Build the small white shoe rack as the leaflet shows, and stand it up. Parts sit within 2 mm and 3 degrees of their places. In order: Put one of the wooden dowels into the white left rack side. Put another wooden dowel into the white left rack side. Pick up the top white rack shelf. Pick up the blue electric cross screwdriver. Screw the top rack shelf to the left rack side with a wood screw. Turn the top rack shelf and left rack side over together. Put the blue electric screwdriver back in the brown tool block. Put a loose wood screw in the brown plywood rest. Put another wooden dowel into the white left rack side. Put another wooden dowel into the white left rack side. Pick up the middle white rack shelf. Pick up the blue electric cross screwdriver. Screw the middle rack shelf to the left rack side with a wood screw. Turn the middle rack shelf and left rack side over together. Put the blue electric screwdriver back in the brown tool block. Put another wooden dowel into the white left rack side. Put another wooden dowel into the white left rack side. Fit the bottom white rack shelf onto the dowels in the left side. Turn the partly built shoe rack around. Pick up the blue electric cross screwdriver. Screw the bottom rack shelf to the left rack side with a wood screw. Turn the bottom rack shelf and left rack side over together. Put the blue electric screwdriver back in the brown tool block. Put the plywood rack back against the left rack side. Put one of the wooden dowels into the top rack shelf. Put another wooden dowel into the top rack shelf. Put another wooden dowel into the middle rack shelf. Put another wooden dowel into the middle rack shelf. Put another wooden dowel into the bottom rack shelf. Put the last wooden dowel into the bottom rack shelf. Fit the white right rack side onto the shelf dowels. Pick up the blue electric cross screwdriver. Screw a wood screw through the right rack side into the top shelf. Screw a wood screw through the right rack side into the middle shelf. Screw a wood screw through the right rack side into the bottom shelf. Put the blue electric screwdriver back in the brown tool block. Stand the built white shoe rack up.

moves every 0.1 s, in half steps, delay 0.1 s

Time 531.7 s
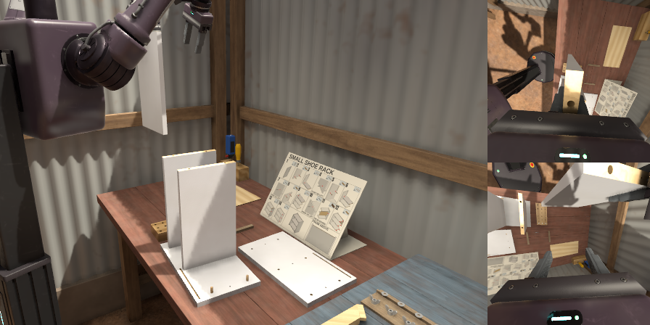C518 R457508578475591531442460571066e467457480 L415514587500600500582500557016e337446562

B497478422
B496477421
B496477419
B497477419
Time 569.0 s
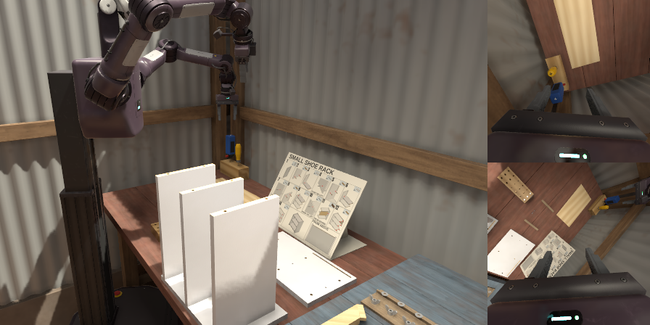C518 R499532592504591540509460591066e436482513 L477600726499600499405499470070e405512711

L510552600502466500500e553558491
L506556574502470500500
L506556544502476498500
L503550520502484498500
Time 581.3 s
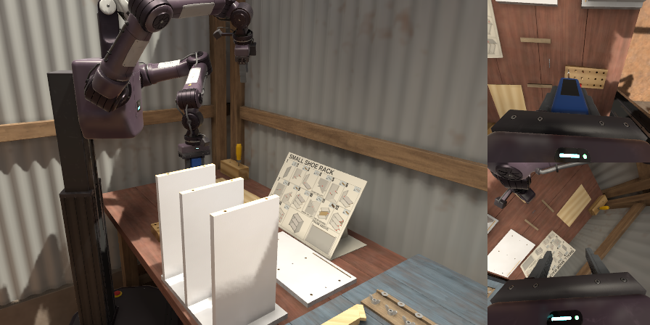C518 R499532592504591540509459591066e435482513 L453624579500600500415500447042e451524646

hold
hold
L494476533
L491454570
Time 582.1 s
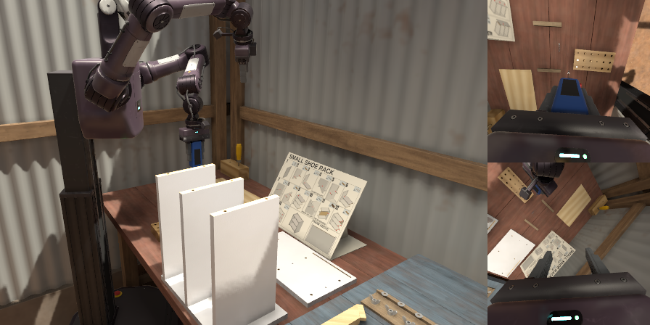C518 R499532592504591540509459591066e436482513 L450611606501600499415500447042e443515675

L481448624e412452611
L482452616e405462600
L488468570e438482559
hold
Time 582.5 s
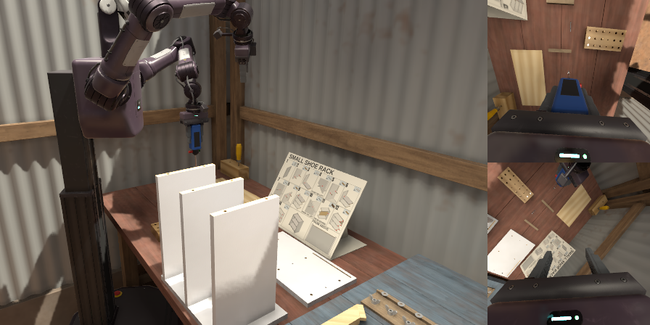C518 R499532592504591540509459591066e436482513 L447602629501600499415500447042e425508695

L500498500
hold
hold
hold
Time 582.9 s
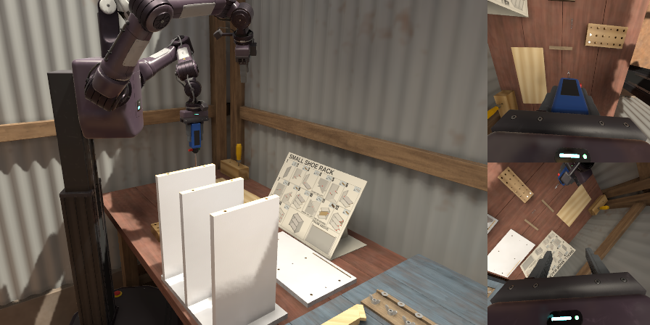C518 R500532592504591540509459591066e436482513 L447602629500600500415500447042e425508695

L496496501 B499498501
B497494503
B495487507
B492479511
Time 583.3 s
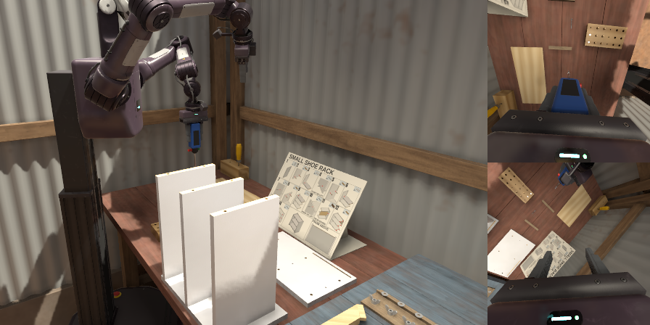C518 R499532592504592540508460591066e436482511 L446602628500600499416500446042e423508693

B489472514
B487466517
B485461520
B482455523
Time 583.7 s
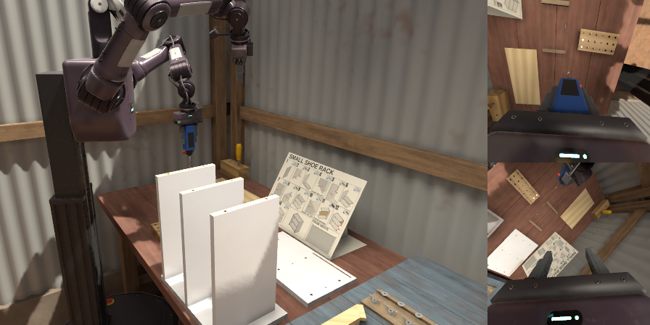C518 R495532582502591541503459591066e436482499 L440602616500600500419500442042e414507680

B480450525
B479446528
B478442530
B477439531
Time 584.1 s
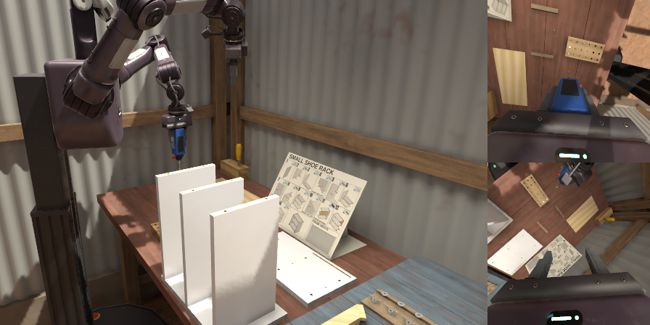C518 R489532571499592540497460591066e437482486 L433602601500600500423500436042e404508666

B476437532
B476435533
B475434534
B475434534
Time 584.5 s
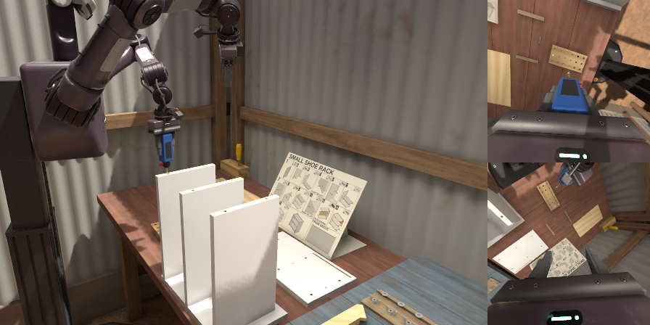C518 R484532553495591540488460591066e440482464 L425602577500600500430500429042e390508640

B475435534
B476437533
B477439531
B478442529
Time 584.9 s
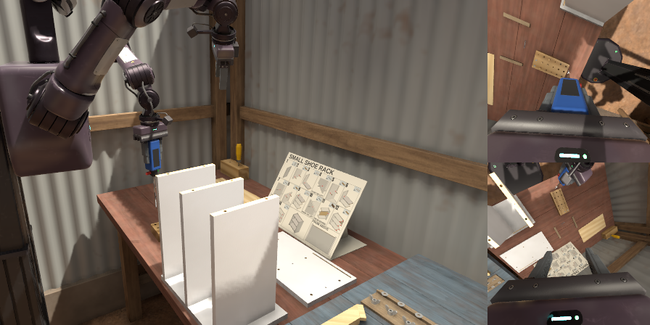C518 R480532533490591539477459589066e448482438 L419602550501600500438500421042e376508605

B479445528
B481450526
B483455523
B484460520
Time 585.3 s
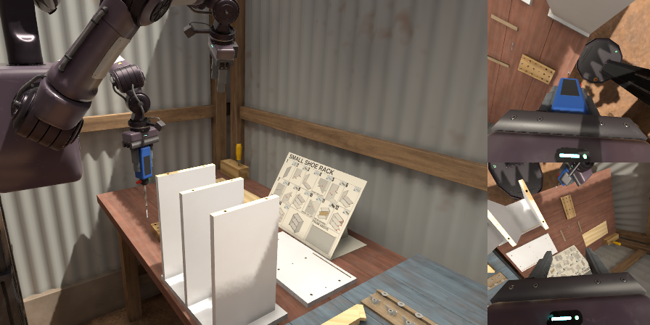C518 R480532519487591539470459586066e454482421 L416602531500600500445500417042e369508583

B486466518
B489473515
B492480511
B494486507
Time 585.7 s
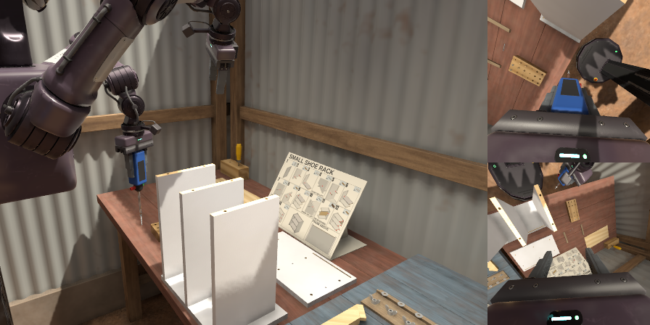C518 R479532511486591538467459585066e458482414 L416602521500600500448500414042e366508572

B497493503
hold
hold
hold
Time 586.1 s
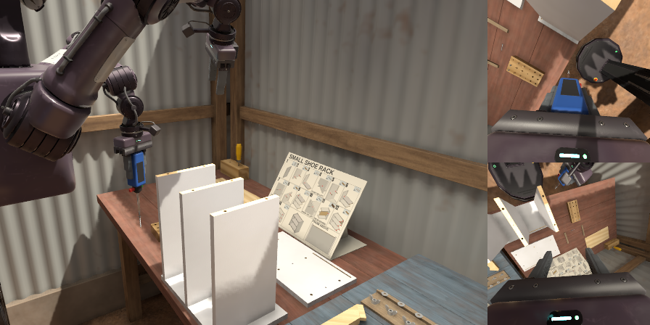C518 R479532510485591538466459585066e459482411 L416602519500600500449500414042e366508568

hold
hold
hold
hold
